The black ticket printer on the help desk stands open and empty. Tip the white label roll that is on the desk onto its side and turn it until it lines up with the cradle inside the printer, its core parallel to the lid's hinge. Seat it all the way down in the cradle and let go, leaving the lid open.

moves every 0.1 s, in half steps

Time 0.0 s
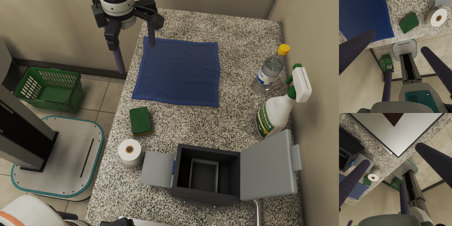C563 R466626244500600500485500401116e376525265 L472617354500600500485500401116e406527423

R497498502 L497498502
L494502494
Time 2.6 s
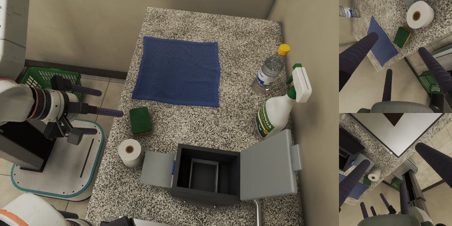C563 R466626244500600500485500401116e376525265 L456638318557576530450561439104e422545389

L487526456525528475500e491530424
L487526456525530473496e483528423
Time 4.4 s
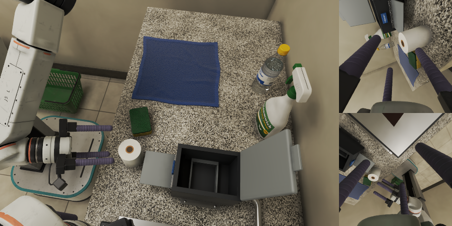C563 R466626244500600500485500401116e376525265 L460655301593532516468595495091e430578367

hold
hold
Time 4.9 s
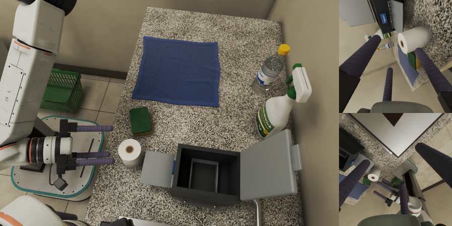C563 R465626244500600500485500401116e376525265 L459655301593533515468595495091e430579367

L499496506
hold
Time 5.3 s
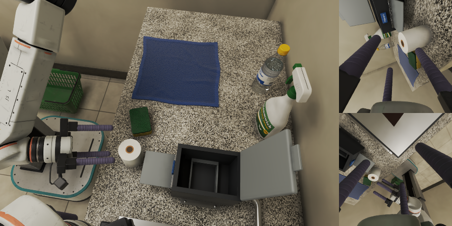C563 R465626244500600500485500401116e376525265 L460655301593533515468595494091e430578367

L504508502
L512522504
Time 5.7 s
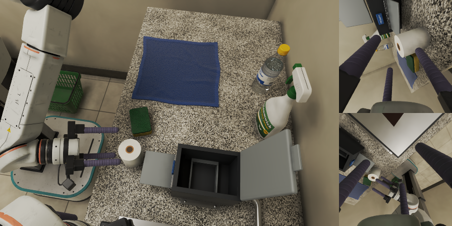C563 R465626244500600500485500401116e376525265 L463659302593533516468595494091e432583367

L537534510e518542515
L533522508e516534514
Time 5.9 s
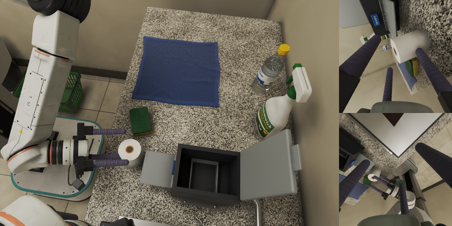C563 R466626244500600500485500401116e376525265 L468664303593533516468595495091e434587369

L523510507
L513502506
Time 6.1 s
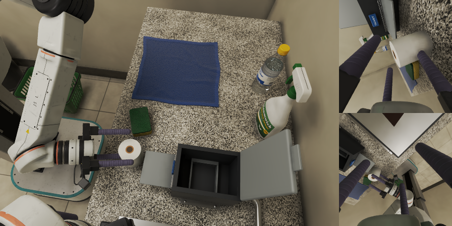C563 R466626244500600500485500401116e376525265 L471665303593533516468595495091e435589370

L505500504500500500500
hold
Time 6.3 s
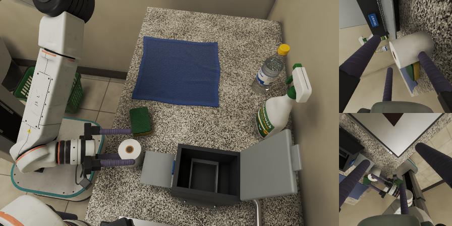C563 R465626244500600500485500401116e376525265 L471665303593533516468595495091e436589371

hold
L498496501500500500472
hold
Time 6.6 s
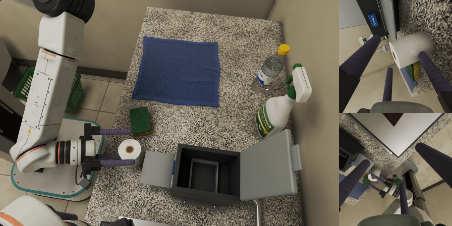C563 R465626244500600500485500401116e376525265 L471665303593533516468595495091e436589371

hold
hold
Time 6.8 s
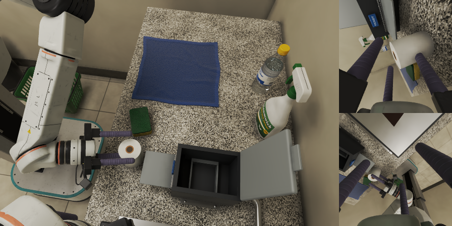C563 R465626244500600500485500401116e376525265 L471665303593533516468595495077e436589371

hold
hold
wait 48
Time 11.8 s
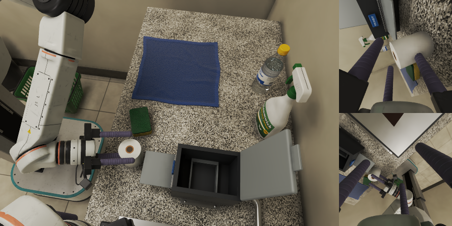C563 R465626244500600500485500401116e376525265 L471665303593533516468595495076e436589371

L495484503
L493468504
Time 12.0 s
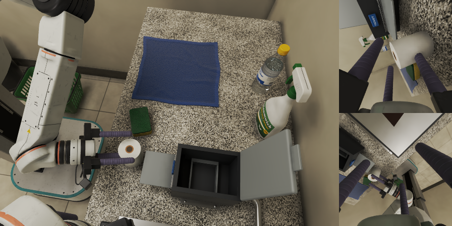C563 R466626244500600500485500401116e376525265 L471665303593533516468594495076e435588371

L491446505e501472513
L494428506e501462521
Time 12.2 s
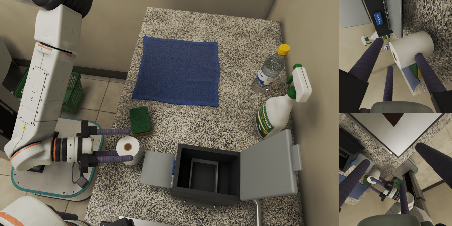C563 R466626244500600500485500401116e376525265 L470659303593533516468594495076e435584372

L502416503491494505500e503456531
L511410503484490512500e507462538
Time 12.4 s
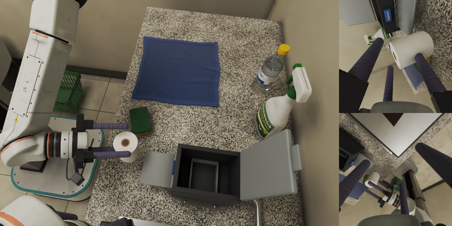C563 R465626244500600500485500401116e376525265 L471650304592535516466594492077e435579376

L523424502478484518500e512478542
L530444503470482521500e514492541
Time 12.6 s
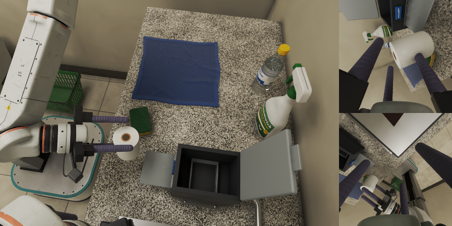C563 R465626244500600500485500401116e376525265 L473641304588543518460590482077e437575380

L534458502469480522500e517506539
L538464500468480524500
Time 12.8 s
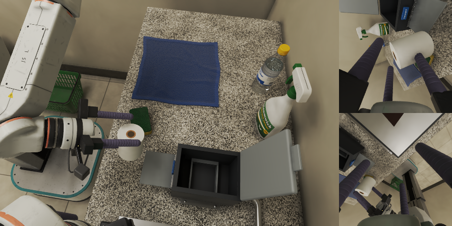C563 R466626244500600500485500401116e376525265 L477636304583553519454583468077e438575385

L543472497468480524500
L547476497470482523500
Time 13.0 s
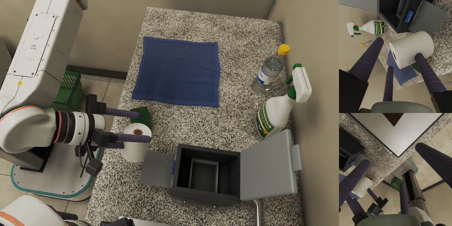C563 R466626244500600500485500401116e376525265 L482634303575563518449573454077e440576388

L549484496470482523500e514530519
L551488495467480523500e514534515
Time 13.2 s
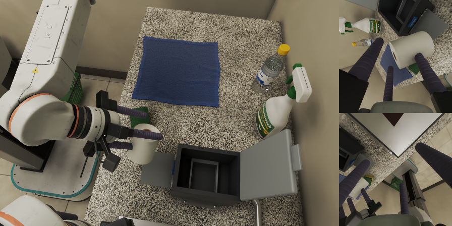C563 R465626244500600500485500401116e376525265 L488632302567572516447562443076e441579390

L554494493467480523500e511534507
L553498491469482522500e508532502
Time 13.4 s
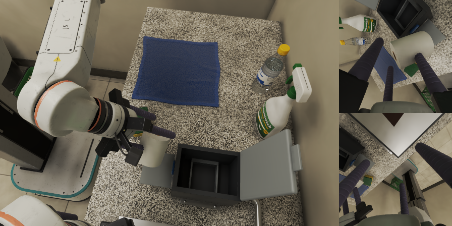C563 R466626244500600500485500401116e376525265 L494631301559580512447549431076e442582391

L553504491470482523500e506532494
L555506490468480524500e503534493
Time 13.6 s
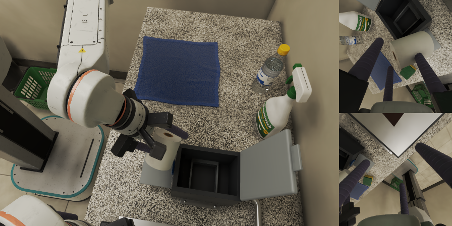C563 R466626244500600500485500401116e376525265 L501632300550586506448536422076e443585391

L553510491467480523500e504536488
L550516490469482522500
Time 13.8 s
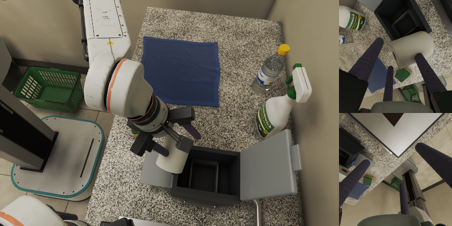C563 R466626244500600500485500401116e376525265 L507633299541591499452521415076e443589390

L549518488469482522500
L545520489467480523500
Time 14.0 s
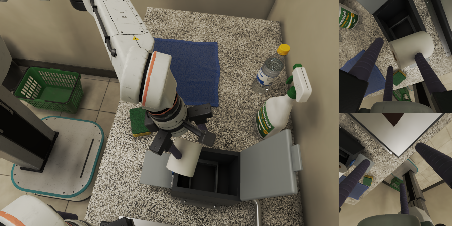C563 R466626244500600500485500401116e376525265 L513636297533594491457506410076e443591388

L540522489467480523500
L534522491469482522500
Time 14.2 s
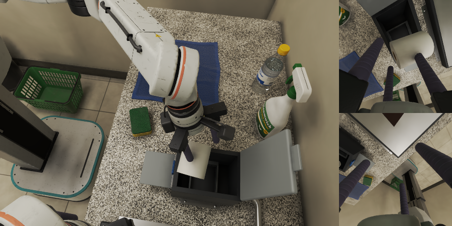C563 R466626244500600500485500401116e376525265 L518639296525595481465491407076e443594386

L529520494472484520500
L522518494477486516500
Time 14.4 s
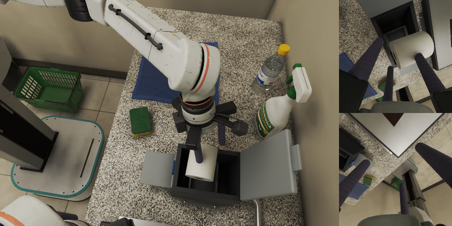C563 R466626244500600500485500401116e375525265 L522641295519594472472478407076e442596383

L514518496483490510500
L510514496490494506500
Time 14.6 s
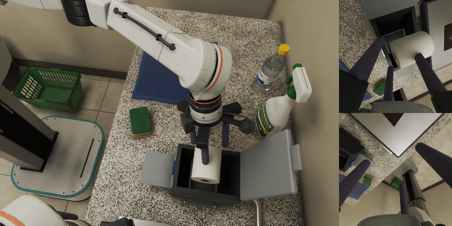C563 R466626244500600500485500401116e375525265 L524644294516593467477471407076e441597381

L504506502495496503500
hold
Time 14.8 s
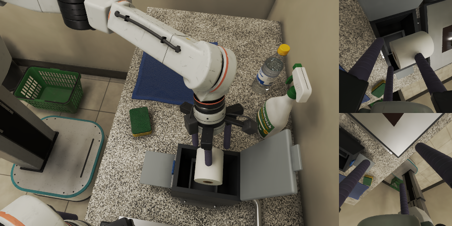C563 R466626244500600500485500401116e375525265 L526645293514593465479469407076e440598378

L494496506
hold
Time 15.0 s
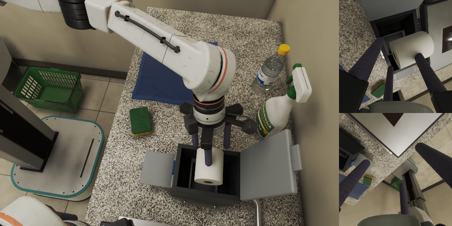C563 R465626244500600500485500401116e375525265 L526645294515593466479469407076e441598379

hold
L495496503
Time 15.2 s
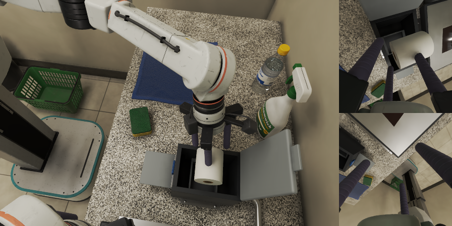C563 R465626244500600500485500401116e375525265 L526645294515593466479469407076e440598379

hold
hold
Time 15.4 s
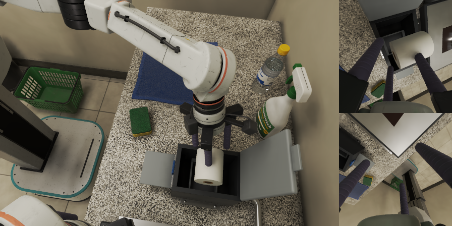C563 R466626244500600500485500401116e375525265 L526645293515593466479469407076e440597378

hold
hold
hold
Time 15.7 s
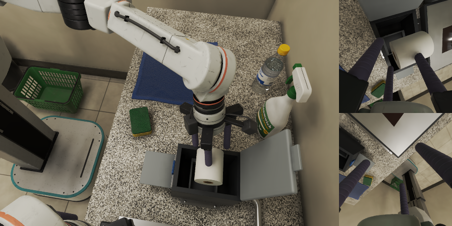C563 R466626244500600500485500401116e375525265 L526645293515593466479469407076e440597378

hold
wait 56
L494508506
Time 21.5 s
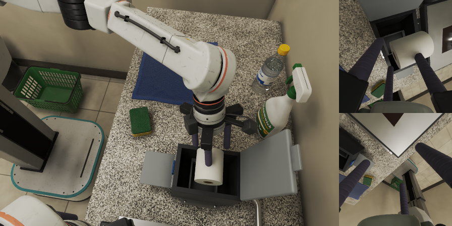C563 R466626244500600500485500401116e375525265 L526645293515593466479469407076e440597378

L496522505
L498538504
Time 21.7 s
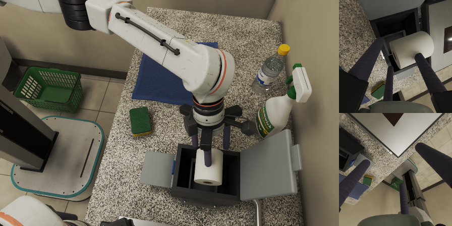C563 R465626244500600500485500401116e375525265 L526648294515593466479469407076e441599379

Re511508498 L498550504497500499500e501536497
L498558504
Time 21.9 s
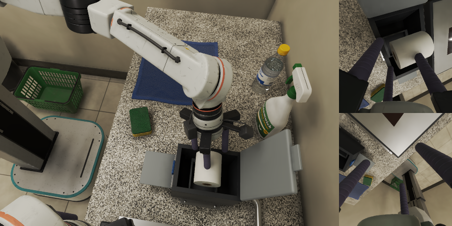C563 R465626244500600500485500401116e375525265 L526652294515593466479469407076e441602380

L499562506
L496558505
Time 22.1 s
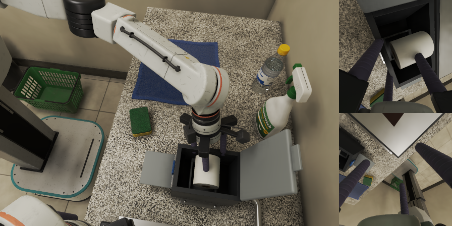C563 R466626244500600500485500401116e375525265 L526659294515592465479468408076e441606380

L496554505
L496542505
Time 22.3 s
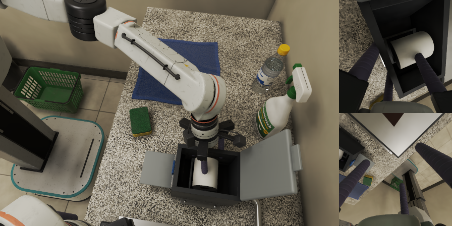C563 R466626244500600500485500401116e375525265 L527668294515592465479468407076e441609380

L495528503
L495516503
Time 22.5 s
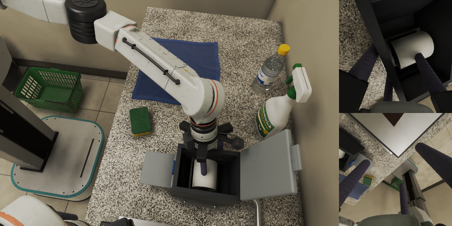C563 R466626244500600500485500401116e375525265 L527672294515592465479468407076e441611379

L496510505
hold
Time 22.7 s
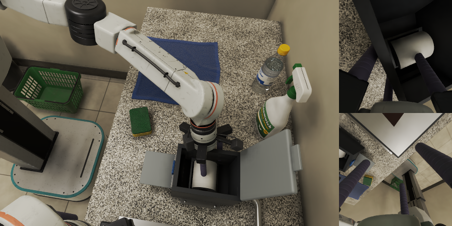C563 R466626244500600500485500401116e375525265 L527673294515592465479468408077e440611379

hold
hold
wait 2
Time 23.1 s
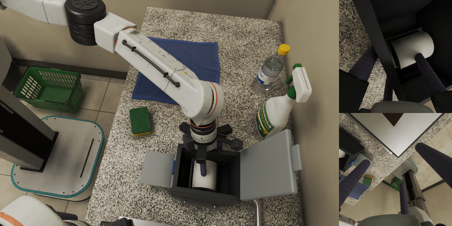C563 R465626244500600500485500401116e375525265 L527673294515592465479468408076e440611379

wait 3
L493498504500500500510
L493498504500500500507
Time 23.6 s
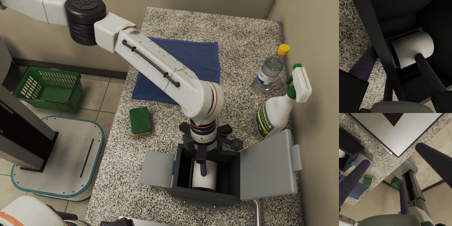C563 R466626244500600500485500401116e375525265 L527673294515592465479468408078e440612379

hold
hold
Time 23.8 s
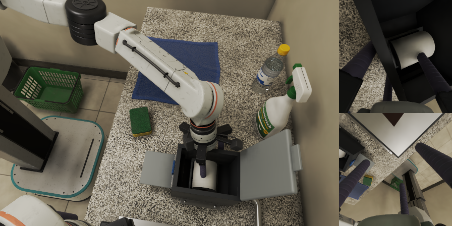C563 R466626244500600500485500401116e375525265 L527674294515592465479468408086e440612379

L495490503
L493478504
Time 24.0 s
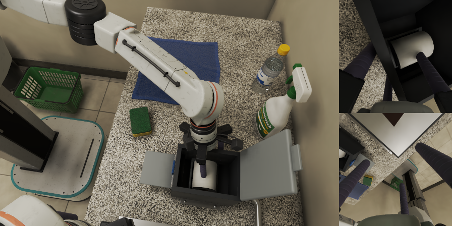C563 R466626244500600500485500401116e375525265 L527672293515592465479468408084e440611379

L491460505
L493440507
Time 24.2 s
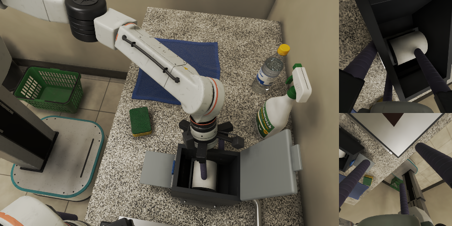C563 R466626244500600500485500401116e375525265 L526668294515592465479468408084e441610380

L490420506e500472500
L485406509e504470507
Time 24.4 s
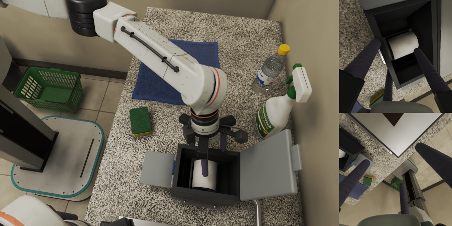C563 R466626244500600500485500401116e375525265 L526658294515592465479468408084e442606382

L476402515500500500532
L468400520
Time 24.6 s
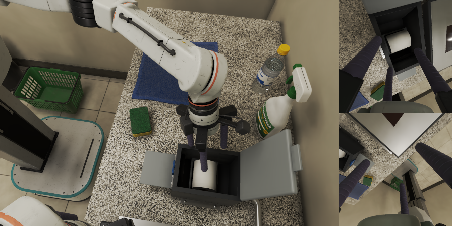C563 R465626244500600500485500401116e375525265 L523647295515592465479468408095e443602386

L458412528
L452434532e513484555
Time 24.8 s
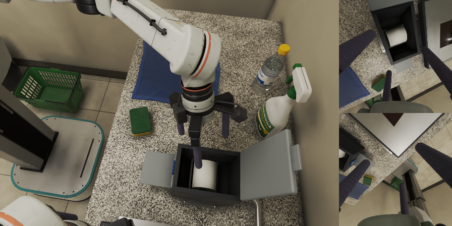C563 R465626244500600500485500401116e375525265 L518638298516592465479468407116e445598393

L454456533e509496553
L465476524499502503500e505498535
